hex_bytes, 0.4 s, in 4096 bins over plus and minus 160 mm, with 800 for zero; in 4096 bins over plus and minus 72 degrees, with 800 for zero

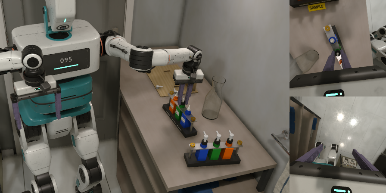R -297 831 955, 0 100 0, -87 0 -49, 128. L 279 965 1321, -1 100 0, -98 -1 -18, 23. Base. Camera 1088, 6 58 81, 100 -10 0

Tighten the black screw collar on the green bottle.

8008008008008008000007FF8038048047FCB7AB39800800800
